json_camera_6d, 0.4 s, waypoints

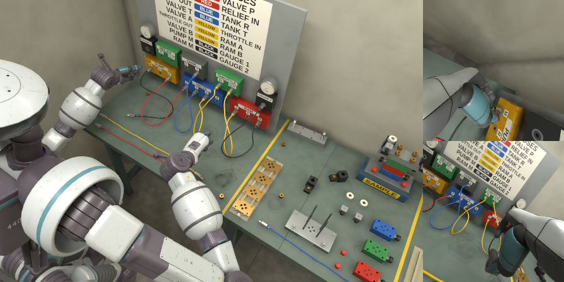R -34 35 1365, 22 25 94, 52 -85 10, 19, tips 24 31 133, 25 86 136, 9 54 93. L -375 -358 1675, 74 -40 54, 48 -23 -84, 15, tips 22 -33 153, 23 -84 155, 9 -54 93. Base. Camera 2067, 2 -59 -80
{"right": {"position": [-0.034, 0.035, 1.365], "rotation": [-0.827, -0.465, 0.317, 0.516, -0.851, 0.100], "gripper": 0.019, "thumb": [0.024, 0.031, 0.133], "index": [0.025, 0.086, 0.136], "middle": [0.009, 0.054, 0.093]}, "left": {"position": [-0.375, -0.358, 1.675], "rotation": [-0.462, -0.887, -0.021, 0.484, -0.232, -0.844], "gripper": 0.015, "thumb": [0.022, -0.033, 0.153], "index": [0.023, -0.084, 0.155], "middle": [0.009, -0.054, 0.093]}, "base": [0.000, 0.000, 0.000]}

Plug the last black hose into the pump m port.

{"right": {"position": [-0.035, 0.036, 1.365], "rotation": [-0.827, -0.465, 0.316, 0.516, -0.850, 0.101], "gripper": 0.019, "thumb": [0.024, 0.030, 0.133], "index": [0.025, 0.085, 0.136], "middle": [0.009, 0.054, 0.093]}, "left": {"position": [-0.378, -0.355, 1.672], "rotation": [-0.516, -0.854, -0.065, 0.483, -0.227, -0.845], "gripper": 0.015, "thumb": [0.022, -0.033, 0.153], "index": [0.023, -0.083, 0.155], "middle": [0.009, -0.054, 0.093]}, "base": [0.000, 0.000, 0.000]}
